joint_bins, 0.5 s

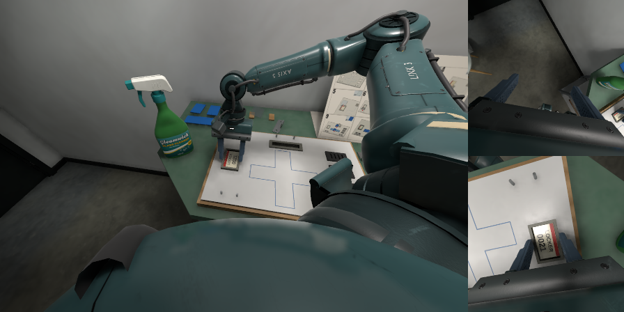R joints 110 53 -119 113 -69 71 93, 377 -200 40, -19 17 -97, 65 76 0, 51. L joints 140 68 -99 120 -80 99 -122, 396 302 309, 46 7 -88, 14 -99 -1, 105. Torso joints 306. Base. Head -31 49. Camera 95 -40 418, 56 -34 -76, -52 -86 0

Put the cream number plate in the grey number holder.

138 130 135 129 138 141 129 120 128 128 128 128 128 128 128 243 128 128 128 128 128 128
